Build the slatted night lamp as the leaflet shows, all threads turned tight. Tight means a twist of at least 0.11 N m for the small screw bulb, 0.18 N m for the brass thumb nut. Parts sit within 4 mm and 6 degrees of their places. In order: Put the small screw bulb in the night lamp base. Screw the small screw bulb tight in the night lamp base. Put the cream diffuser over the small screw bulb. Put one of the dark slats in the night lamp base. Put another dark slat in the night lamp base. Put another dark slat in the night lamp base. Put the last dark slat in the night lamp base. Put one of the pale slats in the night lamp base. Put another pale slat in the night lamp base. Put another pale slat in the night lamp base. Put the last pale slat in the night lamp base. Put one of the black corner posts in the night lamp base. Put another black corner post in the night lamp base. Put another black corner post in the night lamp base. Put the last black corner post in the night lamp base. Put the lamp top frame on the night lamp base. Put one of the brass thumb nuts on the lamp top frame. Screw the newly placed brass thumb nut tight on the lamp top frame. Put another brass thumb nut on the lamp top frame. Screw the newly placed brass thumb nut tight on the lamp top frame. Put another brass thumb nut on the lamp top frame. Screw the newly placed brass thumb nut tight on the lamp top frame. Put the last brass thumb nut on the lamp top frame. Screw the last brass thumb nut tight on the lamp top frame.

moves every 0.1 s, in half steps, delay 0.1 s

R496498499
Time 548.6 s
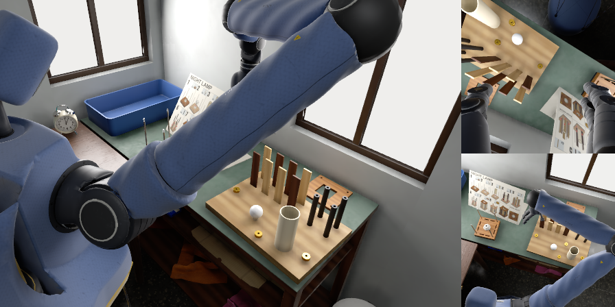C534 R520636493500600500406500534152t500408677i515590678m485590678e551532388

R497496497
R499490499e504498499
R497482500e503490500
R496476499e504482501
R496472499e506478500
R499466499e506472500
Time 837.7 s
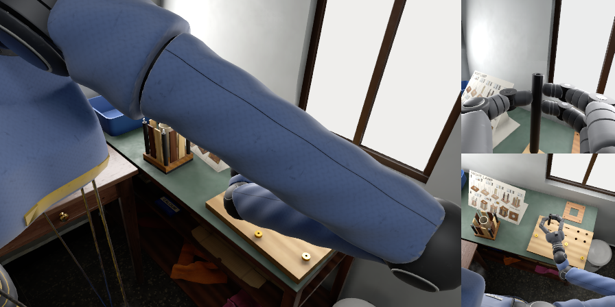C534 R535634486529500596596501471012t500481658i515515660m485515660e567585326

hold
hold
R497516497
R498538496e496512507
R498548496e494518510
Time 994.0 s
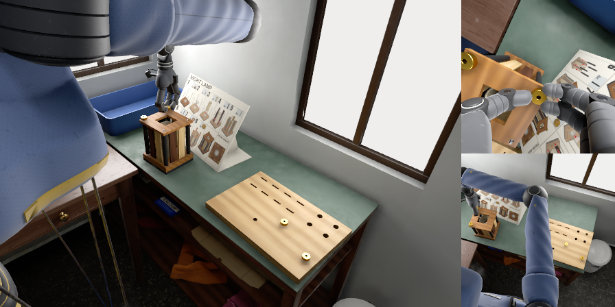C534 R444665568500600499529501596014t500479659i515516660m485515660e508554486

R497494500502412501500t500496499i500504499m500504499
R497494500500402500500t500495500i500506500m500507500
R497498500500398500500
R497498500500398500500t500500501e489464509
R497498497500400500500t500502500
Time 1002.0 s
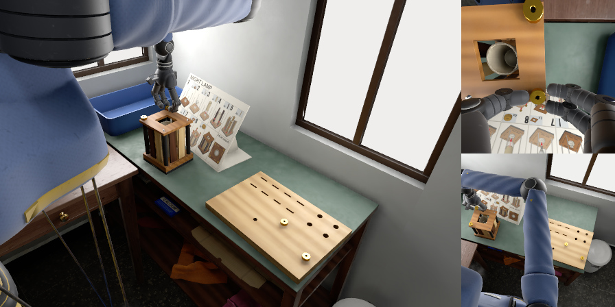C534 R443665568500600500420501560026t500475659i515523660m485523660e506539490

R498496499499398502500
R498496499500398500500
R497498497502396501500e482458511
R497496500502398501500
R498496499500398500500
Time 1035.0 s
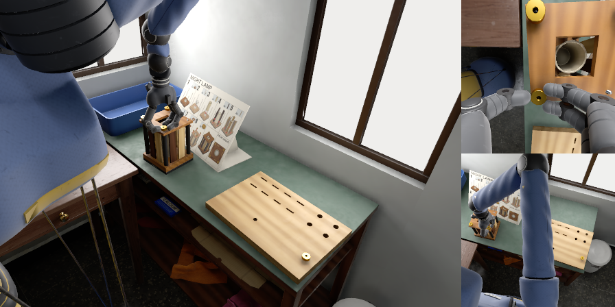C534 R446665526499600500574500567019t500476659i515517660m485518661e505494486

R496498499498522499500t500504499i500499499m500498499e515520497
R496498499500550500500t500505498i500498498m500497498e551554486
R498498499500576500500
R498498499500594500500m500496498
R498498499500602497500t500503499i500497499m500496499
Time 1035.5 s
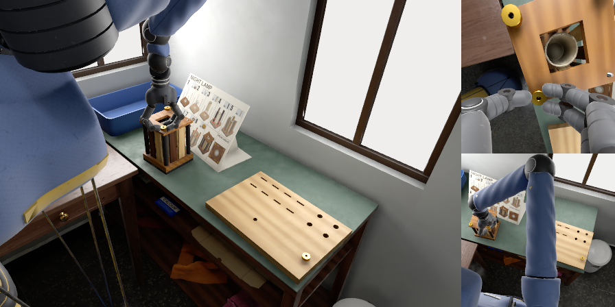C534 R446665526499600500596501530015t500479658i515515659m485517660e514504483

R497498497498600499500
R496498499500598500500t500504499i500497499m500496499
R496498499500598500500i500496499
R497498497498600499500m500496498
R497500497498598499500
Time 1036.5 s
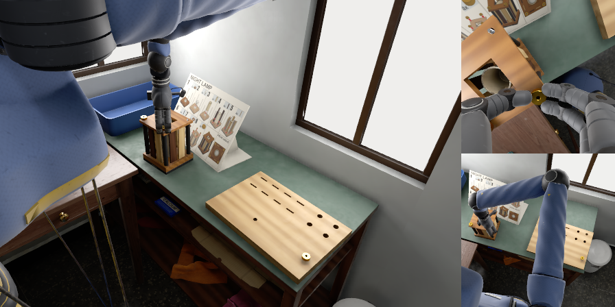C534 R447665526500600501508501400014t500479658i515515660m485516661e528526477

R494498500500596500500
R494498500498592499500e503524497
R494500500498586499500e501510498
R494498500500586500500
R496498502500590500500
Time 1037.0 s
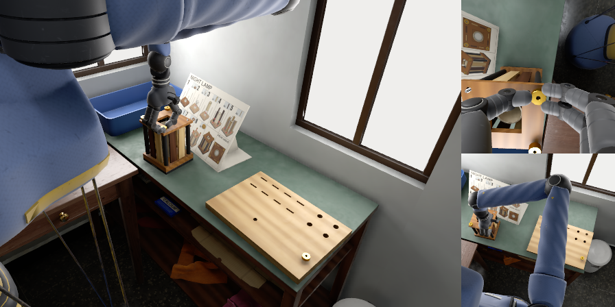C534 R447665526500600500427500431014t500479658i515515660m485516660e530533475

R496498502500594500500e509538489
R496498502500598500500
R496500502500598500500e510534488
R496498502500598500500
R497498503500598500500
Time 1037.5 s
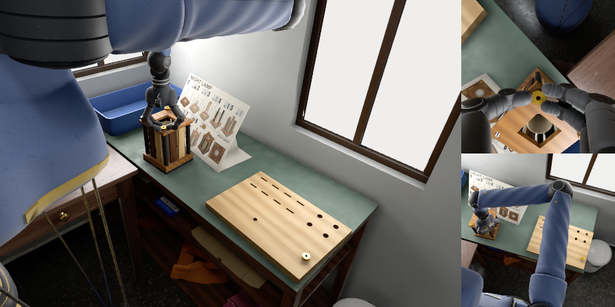C534 R446665526500600500401500514014t500479658i515515660m485516660e532543472

R497498503500600500500e506530490
R497498503500600500500
R497498503500598500500
R497498503500598500500
R497498503500596500500e501526493
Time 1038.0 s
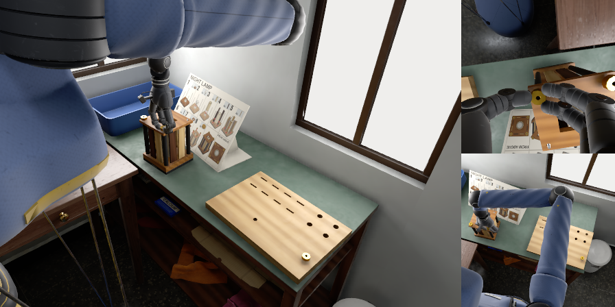C534 R446665526500600500452500588013t500479658i515514660m485515660e534551470

R499498502500588500500e497494503
R499498502500580500500e497452513
R499498502500556500500e495448515
R499498502500524500500
hold
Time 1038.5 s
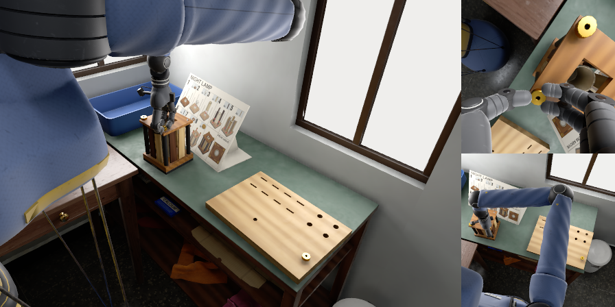C534 R446665526500600500527500596013t500479658i515514660m485515660e533547471

R499498502500500500500
hold
hold
R497496500500498500500t500502499i500499499m500499499e502488501
R497494500500494500500t500499500i500501500m500501500e498476506
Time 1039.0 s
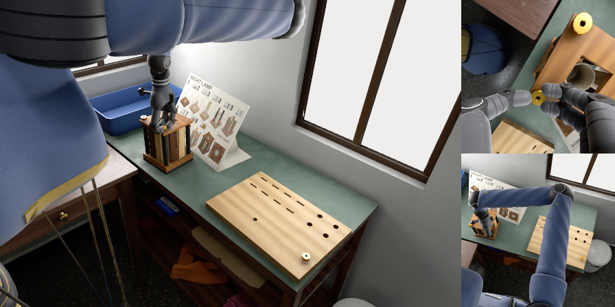C534 R446665526500600500528500596014t500479658i515514660m485515660e533547471

R497494500500476500500t500498500i500502500m500502500e491456513
R497494500501450498500t500497500i500503500m500503500
R497496500501428498500t500496500i500504500m500504500e491464511
R498498499500412500500t500496500i500507500m500506500
R498498499500404500500e493466508
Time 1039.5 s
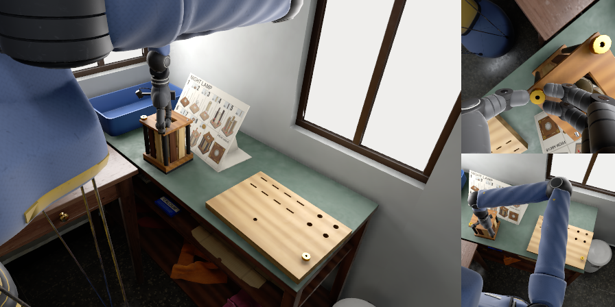C534 R446665526500600501486499599022t500474658i515518660m485519661e531537474

R497498497500410500500t500501500i500504500e496480505
R496496499500412500500
R497496500500412500500
R497498500500408500500
R497498500501402498500e489468509
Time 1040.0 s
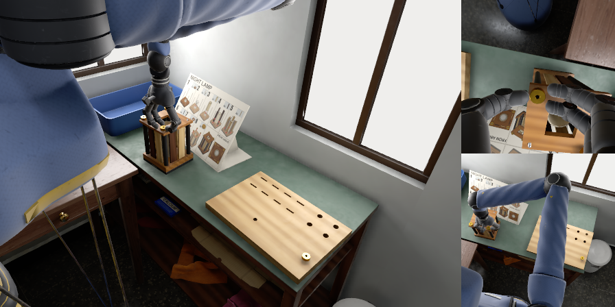C534 R446664526500600500415500553026t500474658i515523660m485523661e529530476

R497498500501402498500
R496498499500402500500e487460510
R498498499500402500500
R498496499500400500500e480458512
R496496499500400500500
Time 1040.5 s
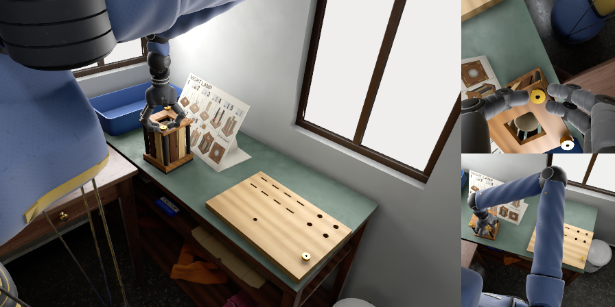C534 R446665526500600500407500463026t500475658i515523660m485523661e524520479

R496498499502402501500e478462510
R498500499502402501500
R498498499501402498500
R498496499501400498500e468460512
R496496499500402500500
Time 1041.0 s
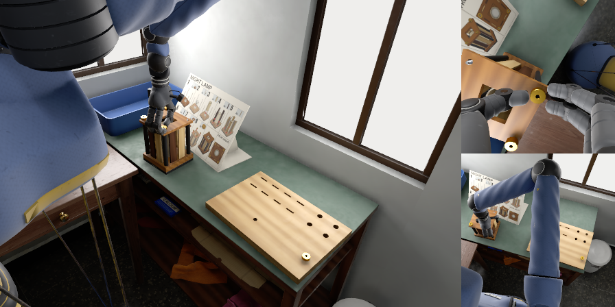C534 R446665526500600500475500403026t500475658i515523660m485523661e517508482

R496496499500402500500e467460511
R498498499500400500500
R497498500502398501500e461462512
R497498500502396501500
R497498500500396500500
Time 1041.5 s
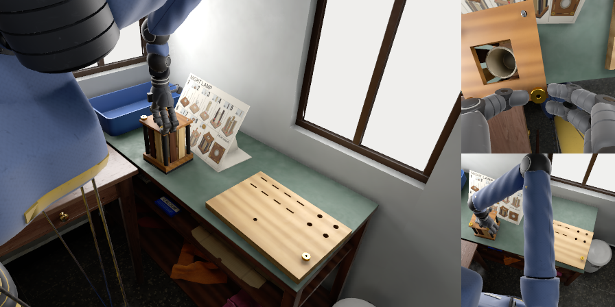C534 R446665526500600500565500424026t500475658i515523660m485523661e507497486

R498498499500396500500e453464512
R498496499500398500500
R497496497502396501500
R498498499502396501500e447470510
R498498499502396501500
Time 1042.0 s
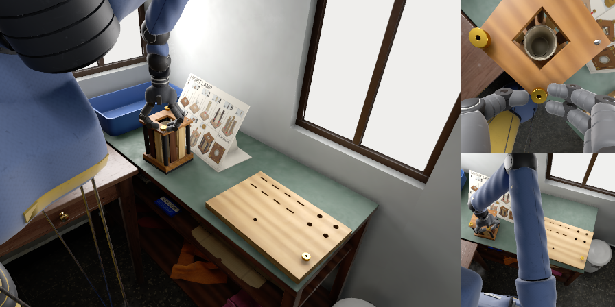C534 R446665526500600500598500521026t500475658i515523660m485523661e490484489

R497498500501408498500e496502502
R496498499501424498500e553534493
R498498499500452500500e551536493
R501498498
R498498499500498500500
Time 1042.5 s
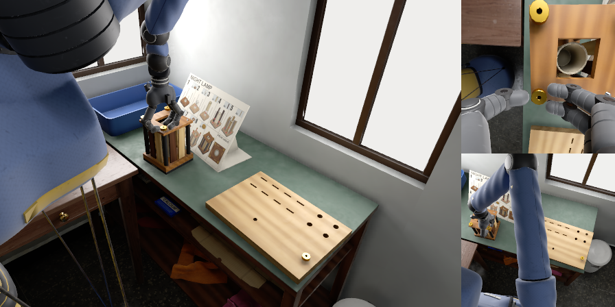C534 R446665526500600500570500571026t500475658i515523660m485523661e494486489

hold
Rt500505501i500497500m500496500
R496500499t500506501i500495500m500494500e511510499
R497502500t500505500i500495500e520522498
R499502502500502500500t500500499i500495500m500498500e527524497
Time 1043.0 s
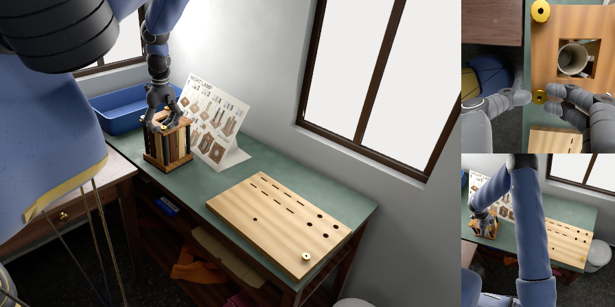C534 R446665526500600500571500571018t500479659i515520660m485519661e495487488

R500500500t500498499i500495500m500500499e524524497
R498498499500504500500i500495500e525522495
R496498499500506500500t500501500i500500499m500499500e528528495
R496500499500530500500t500503499i500499499m500497499e549546489
R497498500500558500500t500504498i500497498m500495498e571574482
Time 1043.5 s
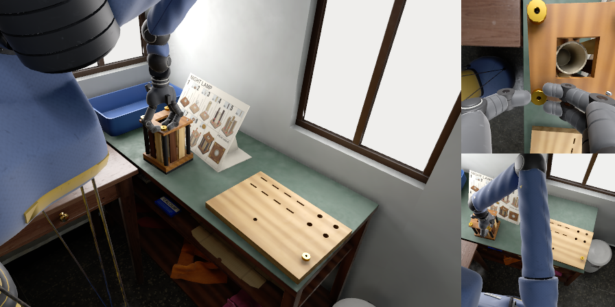C534 R446665526499600500578500563017t500478658i515516660m485519660e506495486

R498498499498582499500e569578480
R498498499498596499500t500503499i500497499m500495498
R498500499498602499500
R496500499500602500500t500504499m500497499
R496498499501600498500e525544490
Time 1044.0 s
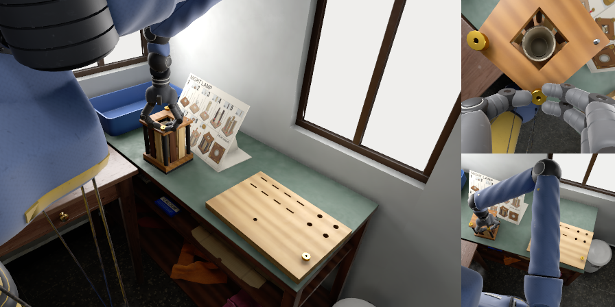C534 R446665526499600500599501489014t500479658i515515660m485517660e518509482

R497500497498600499500
R497500497498600499500
R497500497500596500500
R494500498500598500500e520544488
R494500498500596500500
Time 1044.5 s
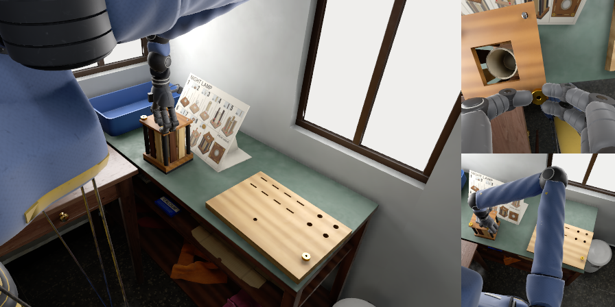C534 R447665526500600500542500409014t500480658i515515660m485517660e526523478

R494500498500598500500
R494500498500598500500e515540489
R494500498500598500500
R493500499500594500500e508522494
R494500500499590502500
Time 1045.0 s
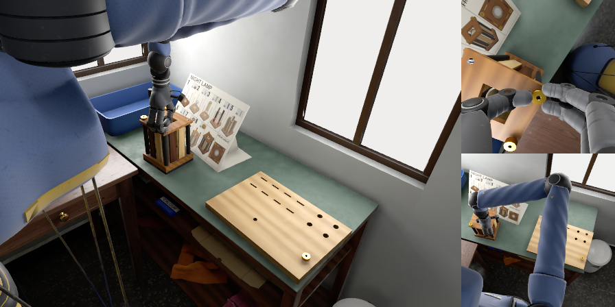C534 R447665526500600501461500408014t500480658i515515660m485517660e529531476

R494500500499586502500e504524495
R494500500498588499500
R493500502498592499500
R493500502500596500500
R493500502500596500500e509534489
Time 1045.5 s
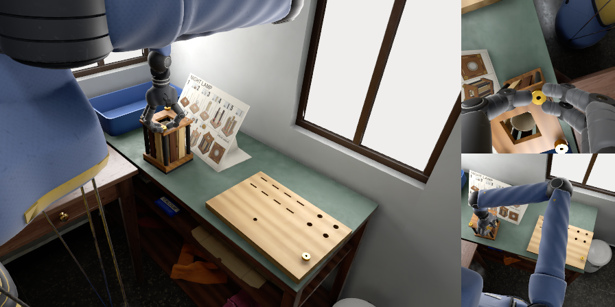C534 R447665526500600500405500470014t500480658i515515660m485517660e531538474

R493500502500598500500
R495500503500598500500
R495500503500598500500
R495500503500598500500e501530493
R495500503498598499500
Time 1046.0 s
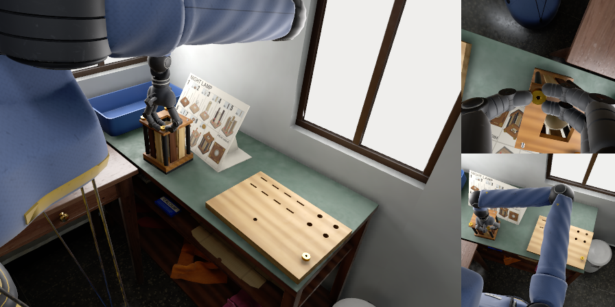C534 R446665526499600500419499558014t500480658i515515660m485516660e533548471

R497500503498598499500
R497500503500598500500e502530491
R497500503500596500500e502516494
R497500503500586500500e500476506
R497500503500570500500e498446514
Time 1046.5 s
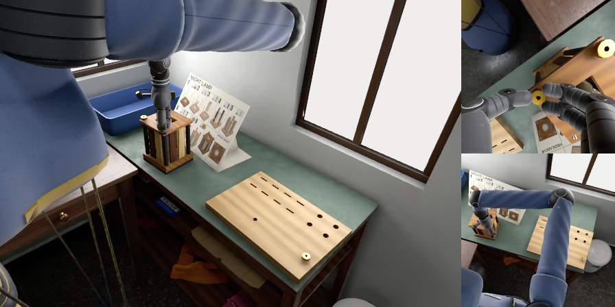C534 R446665526500600500504500600014t500479658i515515660m485516660e533552470

R497498503500538500500
Re500484503
R499500502500502500500
hold
hold
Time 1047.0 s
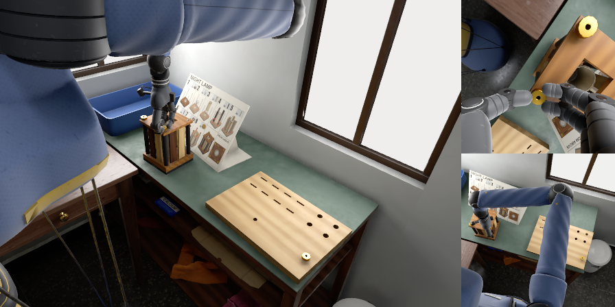C534 R446665526500600500522500598014t500479658i515515660m485516660e533547471

R496498502500496500500t500503499m500499500e496490505
R496494502500488500500t500501500i500499500e495468509
R496496502500464500500t500499500i500501500m500501500e490452515
R496496502500438500500t500498500i500502500m500502500
R497496500500416500500t500497500i500504500m500504500e491464511
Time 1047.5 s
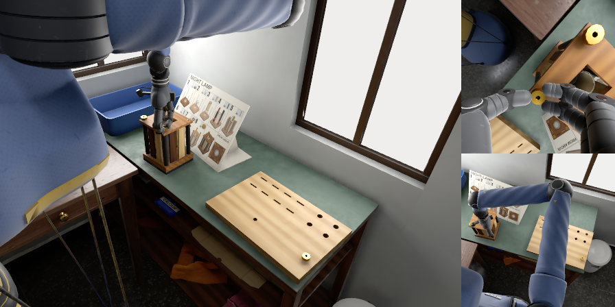C534 R446665526500600500504500600015t500478658i515515660m485517660e532541473

R496498499500404500500t500496500i500506500m500506500
R497498500502404501500t500496500i500507500e493462508
R498498499502412501500e497482503
R498496499501414498500t500501500
R497498497501412498500
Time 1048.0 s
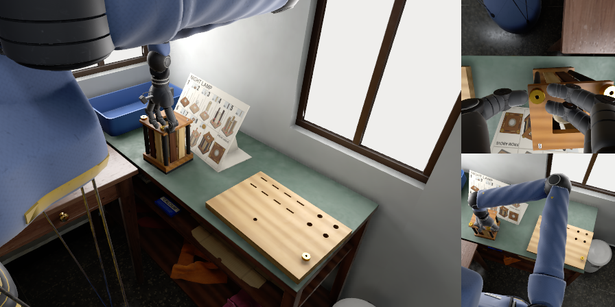C534 R446665526500600500422500563027t500473658i515523660m485523660e529531476

R496498499500406500500
R497498500500402500500e487466510
R497498500501402498500
R496498499500404500500e482464511
R497496500500404500500
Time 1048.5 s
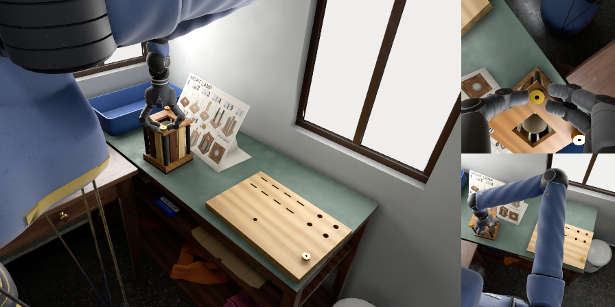C534 R446665526500600500401500486026t500475659i515524660m485523660e526524478

R497498500500402500500e480462512
R497498497500402500500
R497496500503402500500e478462510
R497498500502402501500
R497498497500400500500e471460512
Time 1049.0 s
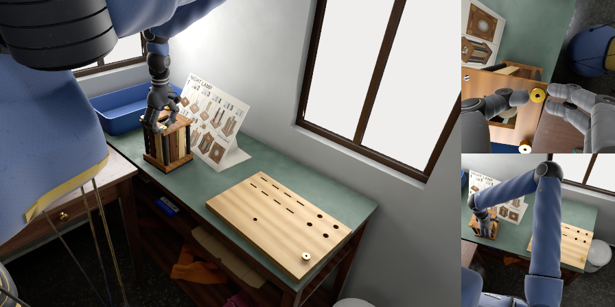C534 R446665526500600501453500412026t500475659i515524660m485523660e520512481

R497498497501398498500
R497496500501398498500e466458513
R497498500500398500500
R497496500500396500500e461458512
R498498499500400500500
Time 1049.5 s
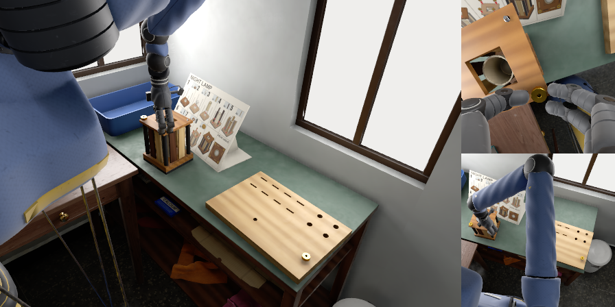C534 R446665526500600500554500416026t500475659i515524660m485523660e508498486

R498496499500398500500e460462510
R498498499502398501500
R496498499502398501500e454466511
R497498500500400500500
R496498499500400500500
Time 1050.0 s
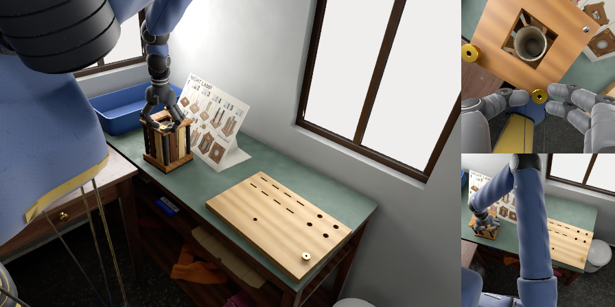C534 R446665526500600500600500498026t500475659i515524660m485523660e495487489

R498498499500398500500e447470510
R500498497500404500500e472484505
R497496497502418501500e521514497
R498498499502446501500e539526494
R501498498500478500500
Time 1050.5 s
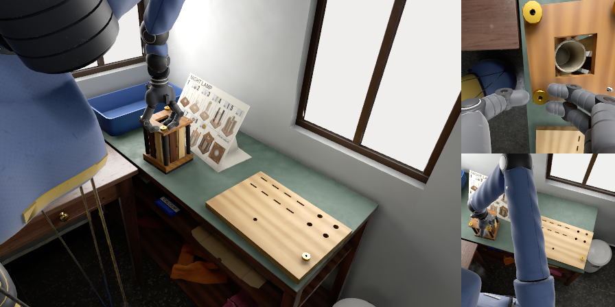C534 R446665526500600500574500567026t500475659i515524660m485523660e490484489

hold
hold
R494498500
hold
Rt500506500i500495500m500495500e511508499
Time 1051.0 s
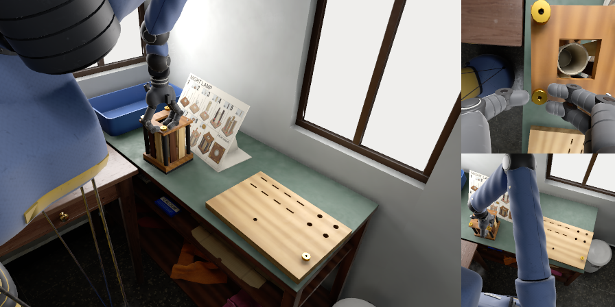C534 R446665526500600500570500571026t500475659i515524660m485523660e492485489

R500502500e520518498
R502504501i500495500m500495500e523524498
Rt500498500i500495500m500501500e527524497
R498500499500502500500i500495500e527524497
Ri500495500e524524497
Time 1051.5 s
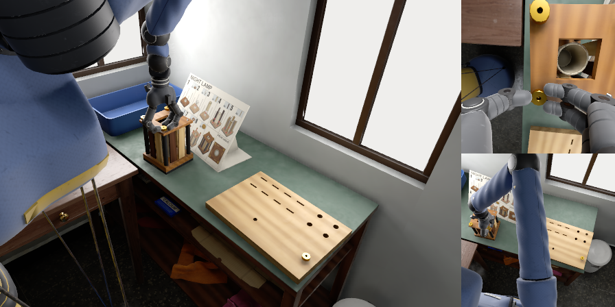C534 R446665526499600500571500571018t500478659i515516660m485520660e498490488

R497500500501510498500t500501500i500500499m500499500e535528493
R496498499501536498500t500503499i500500499m500498499e570562483
R497498500500564500500i500499499m500497499e578578480
R500500500500584500500
R500498500498598499500t500502499
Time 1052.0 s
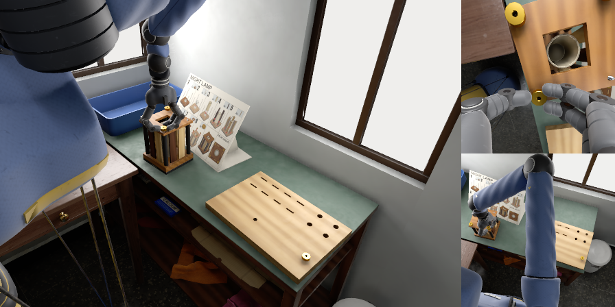C534 R446665526499600501594500534015t500478658i515515659m485518659e513503484

R497498500498602499500
R497498500500602500500t500504498m500499499
R497500500500602500500i500498499m500498499
R497500497500602500500e526546488
R497498497498600499500t500504499i500497499m500497500
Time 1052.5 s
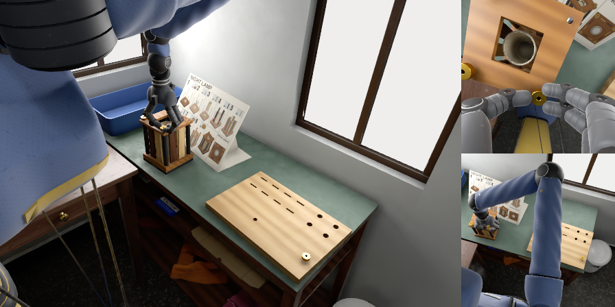C534 R446665526500600501586501449015t500479658i515515659m485518659e521514481

R496498499497598500500
R496498499500598500500e520542488
R496500499500598500500m500497499
R496500499500598500500
R496500499500596500500e513544490
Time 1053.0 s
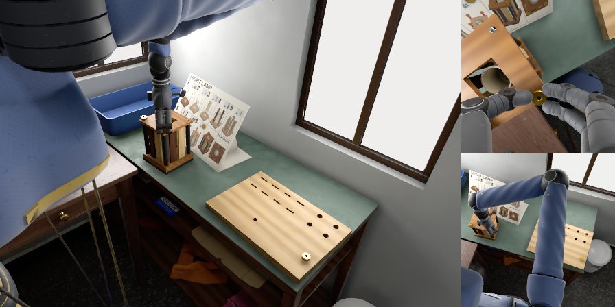C534 R447665526500600500510500400014t500479658i515515660m485518660e527524478

R493500499500596500500
R494500500500594500500e511534491
R494500500500588500500e501518498
R494500500500584500500
R493500502500588500500e505530494
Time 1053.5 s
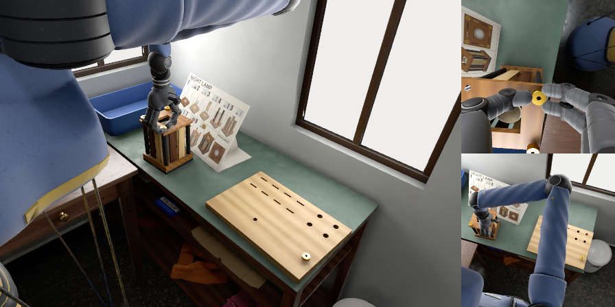C534 R447665526500600500430500428014t500479658i515515660m485517660e530533475

R493500502499594502500
R493500502500598500500e508532491
R495498503500598500500
R495500503498598499500
R495500503498598499500
